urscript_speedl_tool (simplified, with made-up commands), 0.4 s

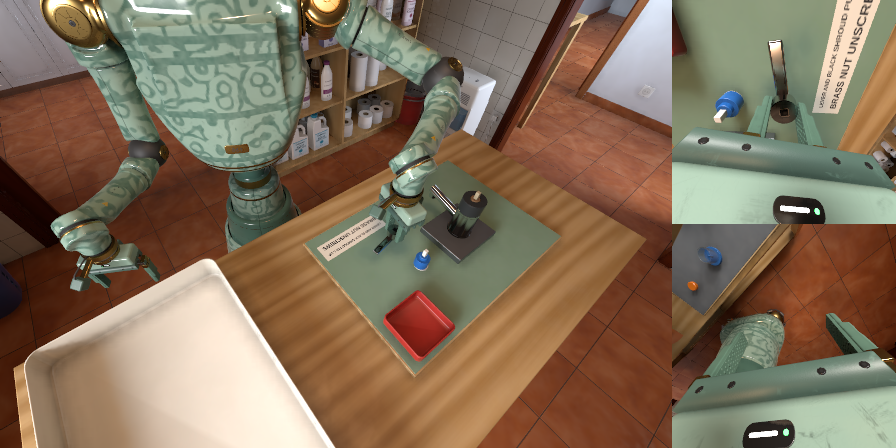R -509 718 386, 0 100 0, -99 0 -17, 110. L 159 594 459, 1 100 1, -46 0 89, 33. Base. Camera 1505, 2 78 63, 100 -3 0

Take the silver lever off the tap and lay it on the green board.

right: speedl(in_tool([0.000, 0.000, 0.000, 0.00, 0.00, 0.00]), a=5)
right: rq_move(0)
left: speedl(in_tool([0.150, 0.021, 0.010, 0.00, 0.01, 0.64]), a=5)
left: rq_move(255)
set_base([0.000, 0.000, 0.000])
